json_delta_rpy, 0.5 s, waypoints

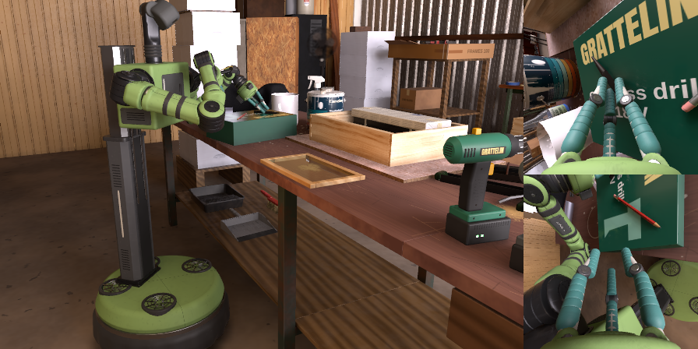R 212 210 796, -13 79 -60, 91 -15 -39, 38. L 328 459 700, 70 1 -72, -36 -86 -35, 14. Camera 997 -1496 993, -32 91 -28, 94 33 -1

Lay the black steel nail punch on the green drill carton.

{"right": {"position": {"x": 0.8, "y": 0.7, "z": -0.2}, "rotation": {"roll": 0.0, "pitch": 0.1, "yaw": 0.0}}, "left": {"position": {"x": -1.1, "y": -0.1, "z": 6.7}, "rotation": {"roll": 0.0, "pitch": 0.0, "yaw": -0.1}, "grip": 0.29}}
